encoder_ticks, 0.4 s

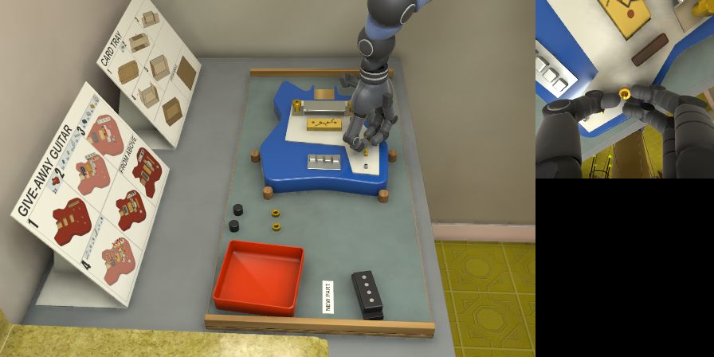R joints 124 46 -126 117 -71 16 -88, 679 -296 60, -1 1 -100, -44 -90 0, 7, tips 0 -18 159, 15 17 161, -15 7 157. Torso joints 547. Base. Camera 490 762 911, 29 -68 -67, -93 -35 -5
3461,2572,611,3377,1246,2234,1049,7,0,-18,159,15,17,161,-15,7,157,547,0,0,2048

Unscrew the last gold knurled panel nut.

3439,2574,643,3370,1222,2231,1460,17,0,-21,159,15,20,161,-15,17,159,546,0,0,2048
